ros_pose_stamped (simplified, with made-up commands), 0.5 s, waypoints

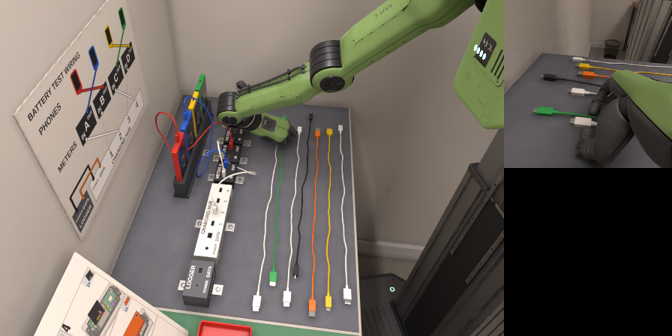R 319 -441 -1, -22 -45 -87, -90 43 1, 10, tips 17 29 106, 18 65 108, 7 44 75, -10 40 66. Base. Camera 529 452 824, -10 -68 -73, -99 14 0
pose: {position: {x: 0.3191, y: -0.4411, z: -0.0012}, orientation: {x: 0.516, y: -0.816, z: 0.135, w: 0.222}}
gripper: {position: 0.0103}
thumb: {thumb_x: 0.0174, thumb_y: 0.0292, thumb_z: 0.1065}
index: {index_x: 0.0178, index_y: 0.0651, index_z: 0.1078}
middle: {middle_x: 0.0067, middle_y: 0.0437, middle_z: 0.0745}
ring: {ring_x: -0.0098, ring_y: 0.0404, ring_z: 0.0658}
base: {forward: 0.0000, left: 0.0000, turn_left: 0.000}

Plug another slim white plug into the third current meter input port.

pose: {position: {x: 0.3195, y: -0.4412, z: -0.0037}, orientation: {x: 0.516, y: -0.817, z: 0.135, w: 0.220}}
gripper: {position: 0.0101}
thumb: {thumb_x: 0.0170, thumb_y: 0.0295, thumb_z: 0.1069}
index: {index_x: 0.0173, index_y: 0.0644, index_z: 0.1073}
middle: {middle_x: 0.0066, middle_y: 0.0438, middle_z: 0.0738}
ring: {ring_x: -0.0098, ring_y: 0.0404, ring_z: 0.0659}
